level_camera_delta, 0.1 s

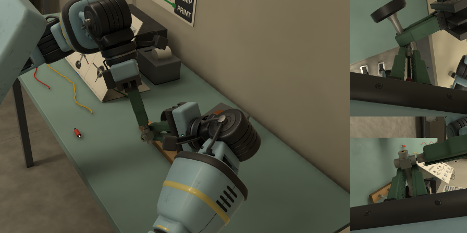R 0 520 675, -65 47 60, -35 -88 32, 12. L -30 485 673, 36 87 -33, 7 -38 -92, 12. Base. Camera 779, 4 58 82, 100 -8 0

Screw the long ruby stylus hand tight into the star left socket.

R499499500500500500488 L501501500521550481497 B500500500
